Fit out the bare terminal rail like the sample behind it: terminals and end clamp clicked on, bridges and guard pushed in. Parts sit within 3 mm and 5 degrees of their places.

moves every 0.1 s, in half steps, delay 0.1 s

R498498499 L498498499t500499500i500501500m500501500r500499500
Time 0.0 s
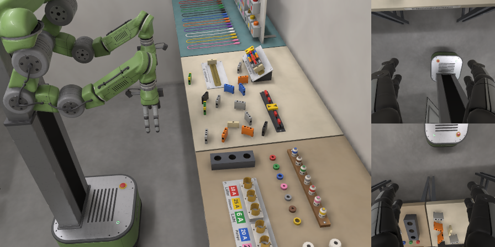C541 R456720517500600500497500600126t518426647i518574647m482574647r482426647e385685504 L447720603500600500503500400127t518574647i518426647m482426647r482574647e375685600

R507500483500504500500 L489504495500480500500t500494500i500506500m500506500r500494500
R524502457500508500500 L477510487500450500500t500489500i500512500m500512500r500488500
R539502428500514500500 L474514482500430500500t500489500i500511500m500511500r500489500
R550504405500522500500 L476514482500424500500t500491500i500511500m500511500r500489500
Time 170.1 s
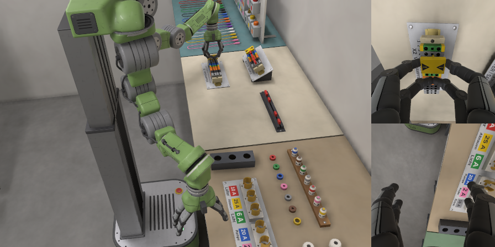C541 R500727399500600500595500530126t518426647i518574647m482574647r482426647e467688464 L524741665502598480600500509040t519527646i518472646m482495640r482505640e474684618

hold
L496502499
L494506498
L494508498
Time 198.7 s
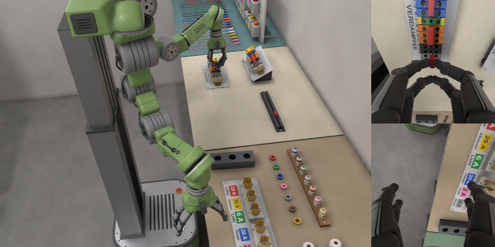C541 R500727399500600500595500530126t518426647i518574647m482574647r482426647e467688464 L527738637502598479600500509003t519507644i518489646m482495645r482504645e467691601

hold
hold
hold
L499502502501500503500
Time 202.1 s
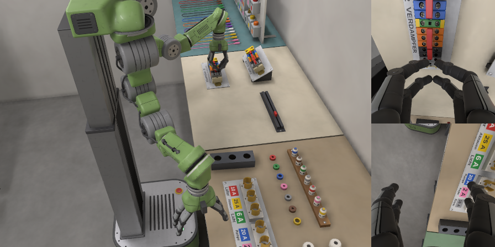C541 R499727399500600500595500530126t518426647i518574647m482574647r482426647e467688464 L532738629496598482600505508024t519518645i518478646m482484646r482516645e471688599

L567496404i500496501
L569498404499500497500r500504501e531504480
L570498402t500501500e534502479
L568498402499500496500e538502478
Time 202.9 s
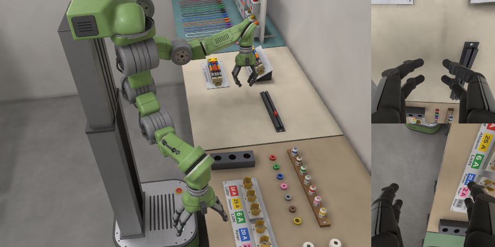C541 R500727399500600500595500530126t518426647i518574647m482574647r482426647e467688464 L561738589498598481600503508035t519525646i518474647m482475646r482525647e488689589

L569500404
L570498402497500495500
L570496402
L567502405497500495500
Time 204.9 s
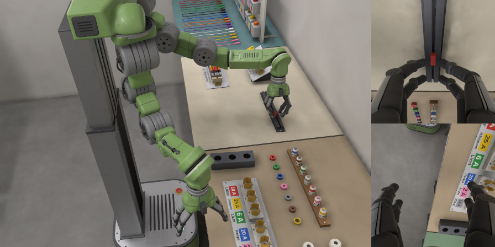C541 R500727399500600500595500530126t518426647i518574647m482574647r482426647e467688464 L588752550502598481600500508019t519517647i518482647m482481646r482516647e511682574

Lt500495500i500505500m500504500r500494500
Lt500495500i500505500m500504500r500494500
Lt500495500i500505500m500504500r500494499
Li500502500m500504501r500494500
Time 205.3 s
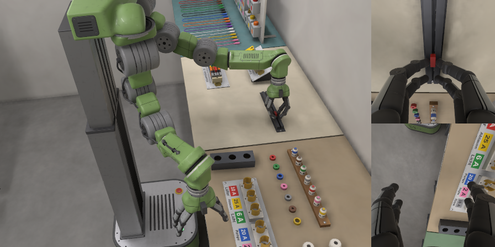C541 R500727399500600500595500530126t518426647i518574647m482574647r482426647e467688464 L588752550502598481600500508008t519511647i518487647m482485646r482509647e511682574

Lt500500499i500500499m500504500
L497500501m500505500r500497500
Lm500506499
Lm500505500
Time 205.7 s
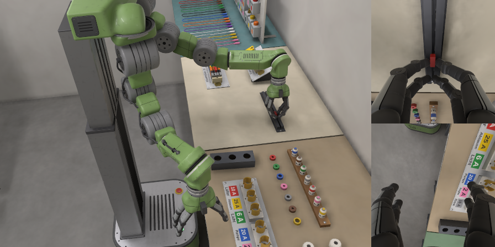C541 R500727399500600500595500530126t518426647i518574647m482574647r482426647e467688464 L588752550502598481600500508009t519511647i518487647m482490647r482505647e511682574

Lm500501499r500498499
L497494503t500482491i500526487m500526485r500473483
L497484501t500466477i500546465m500545462r500454459
L497462501t500458464i500554445m500553441r500448438
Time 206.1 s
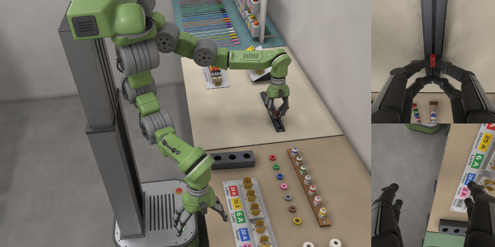C541 R500727399500600500595500530126t518426647i518574647m482574647r482426647e467688464 L588751550502598480600500508004t519509646i518489645m482493646r482503646e510682574

L494442505t500459465i500553446m500552442r500449439
L483430522t499460466m500552443r500449440
L468430542t499461468m500551444r500449441
L447454570
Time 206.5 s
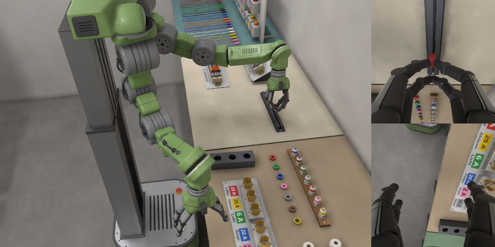C541 R500727398500600500595500530126t518426647i518574647m482574647r482426647e467688464 L586739553503598480600499508003t518507644i518489645m482494645r482502645e507683577

L430484591499498502500
L421500599
L423500600
L423502600
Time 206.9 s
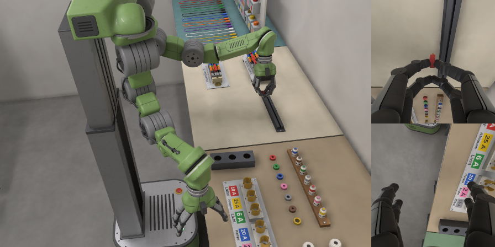C541 R500727399500600500595500530126t518426647i518574647m482574647r482426647e467688464 L572735571503598480600499510003t518507644i518489645m482494645r482502645e492689585

L423502600
L423502600
L423502600
L421502599
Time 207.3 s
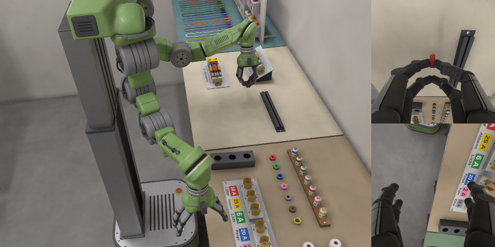C541 R500727399500600500595500530126t518426647i518574647m482574647r482426647e467688464 L556735593503598480600499510003t518507644i518489645m482494645r482502645e479692592

L421502601
L423502602
L423502600
L427504595
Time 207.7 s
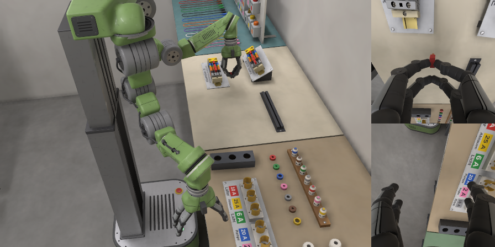C541 R500727399500600500595500530126t518426647i518574647m482574647r482426647e467688464 L539735614503598480600499509003t518507644i518489645m482494645r482502645e469690595

L432508586
L450518562t501462469i500553445m500551445
L470528537
L487520515
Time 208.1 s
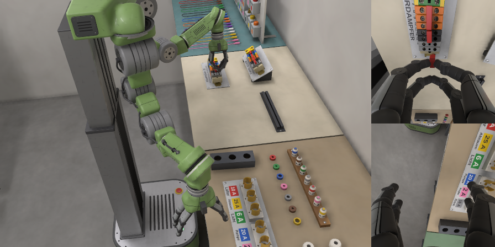C541 R500727399500600500595500530126t518426647i518574647m482574647r482426647e467688464 L527738630503598480600499509003t519507644i518489645m482494645r482502645e465690597

L496508505
hold
hold
L498498499501500503500
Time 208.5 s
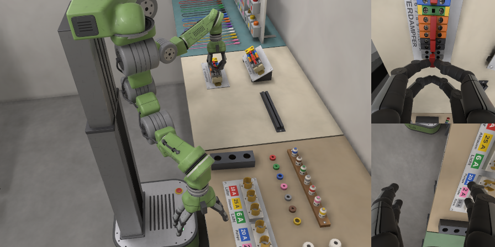C541 R500727399500600500595500530126t518426647i518574647m482574647r482426647e467688464 L527740631502598480600500509003t520507644i518489645m482494645r482502645e465691598

L500504500500502506500
L501508503499504510500
L499510502
L500510500
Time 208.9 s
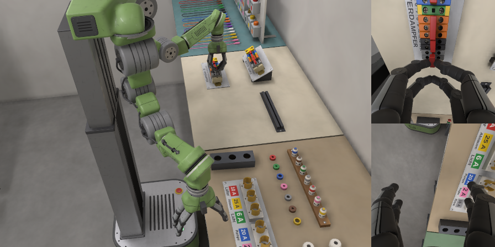C541 R500727399500600500595500530126t518426647i518574647m482574647r482426647e467688464 L527741631497598480600505507003t520507644i518489645m482494645r482502645e467689599

L496510499
L496510499
L496516499
L496520499
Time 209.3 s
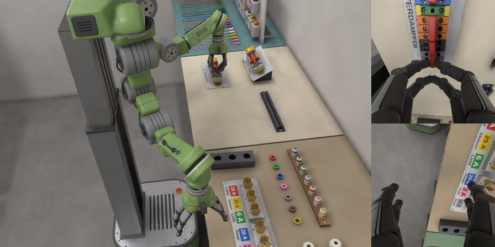C541 R499727399500600500595500530126t518426647i518574647m482574647r482426647e467688464 L527742631497598481600504508003t520507644i518489645m482494645r482502645e467690599

L496524499t499463471
L494528498t499462468i500553448
L494530500
L501500504500500500500
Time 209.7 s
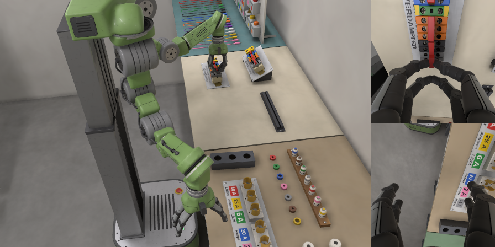C541 R499727398500600501595500530126t518426647i518574647m482574647r482426647e467688464 L528743631498598482600504508002t519505642i518487644m482494645r482502645e467691599

Lt500464471i500555450
hold
L497502501i500555448
hold
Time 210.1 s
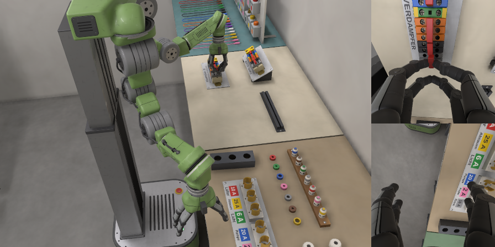C541 R500727399500600500595500530126t518426647i518574647m482574647r482426647e467688464 L528742632497598482600504508003t519505642i518487644m482494645r482502645e467691599

hold
L498500499
L496496499497500501500
L492492498496500501500
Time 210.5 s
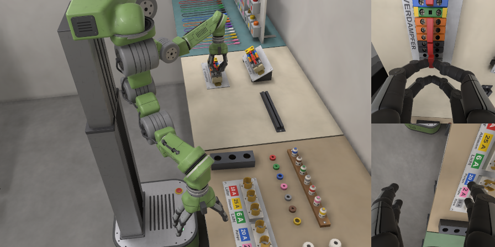C541 R500727399500600500595500530126t518426647i518574647m482574647r482426647e467688464 L528742631497598482600504508003t519505642i518487644m482494645r482502645e468690599

L490488497494502500500
L492490498496502501500
hold
hold
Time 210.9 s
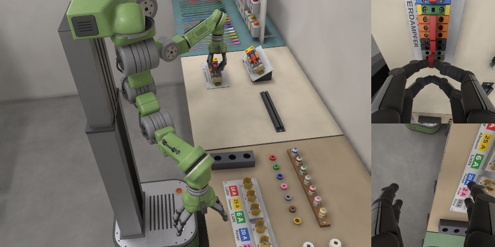C541 R500727399500600500595500530126t518426647i518574647m482574647r482426647e467688464 L527740631497598479600505507003t519505642i518487644m482494645r482502645e467689599

hold
hold
L500500500499500502500
L502504501503502505500
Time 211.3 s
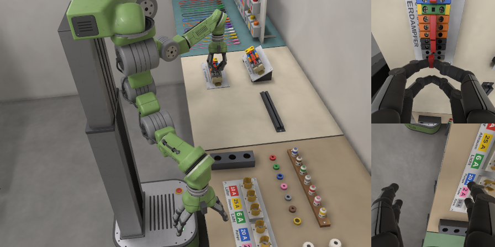C541 R500727399500600500595500530126t518426647i518574647m482574647r482426647e467688464 L527740631496598479600506507003t519505642i518487644m482494645r482502645e468689599

L504506499506504508500
L503508499504502508500
L500510500
L498512499
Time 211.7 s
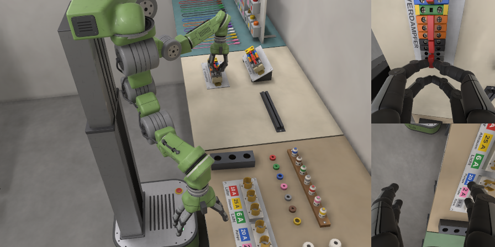C541 R500727399500600500595500530126t518426647i518574647m482574647r482426647e467688464 L528743631491598481599510505003t519505642i518487644m482494645r482502645e470689600

L498510499
L496512499
L497514501
L497514501
